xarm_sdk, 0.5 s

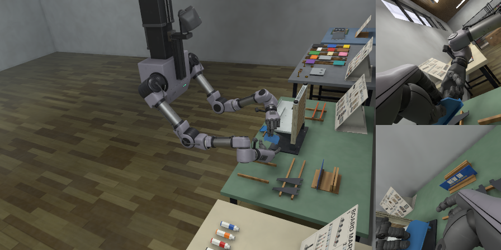R 648 -49 181, -16 98 -13, 91 9 -41, 63, tips 15 -7 124, 25 100 126, 5 43 74, -11 40 66, -27 37 59. L 629 19 212, 20 -50 -84, -28 80 -54, 0, tips 15 -40 123, 21 -52 126, 5 -52 124, -12 -43 56, -28 -40 50. Base. Camera 987 -1372 1095, -47 74 -49, 87 49 -10
right.set_servo_cartesian([647.7, -49.5, 180.5, -108.2, -64.6, 25.9])
right.set_gripper_position(561)
right.move_thumb(15.0, -6.8, 124.1)
right.move_index(25.4, 99.9, 125.7)
right.move_middle(5.0, 43.2, 74.1)
right.move_ring(-11.3, 40.3, 66.1)
right.move_little(-27.0, 37.5, 59.0)
left.set_servo_cartesian([629.1, 19.1, 212.2, -147.6, 0.9, -160.0])
left.set_gripper_position(0)
left.move_thumb(15.1, -40.3, 123.4)
left.move_index(20.8, -52.1, 125.7)
left.move_middle(5.0, -52.2, 124.3)
left.move_ring(-11.8, -42.9, 56.1)
left.move_little(-27.8, -40.4, 50.4)
base.move(0.0, 0.0, 0.0)

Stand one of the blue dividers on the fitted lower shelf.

right.set_servo_cartesian([639.4, -58.1, 174.9, -115.8, -64.3, 32.7])
right.set_gripper_position(566)
right.move_thumb(14.8, -6.8, 124.1)
right.move_index(25.6, 100.6, 125.6)
right.move_middle(5.0, 43.3, 74.2)
right.move_ring(-11.3, 40.3, 66.2)
right.move_little(-27.3, 37.4, 59.1)
left.set_servo_cartesian([629.1, 40.8, 213.2, -149.1, 2.6, -161.6])
left.move_thumb(19.2, -68.6, 109.0)
left.move_index(18.8, -33.2, 116.8)
left.move_middle(5.0, -39.6, 117.4)
left.move_ring(-11.7, -43.0, 56.1)
left.move_little(-27.6, -40.5, 50.3)
base.move(0.1, 0.0, 0.0)
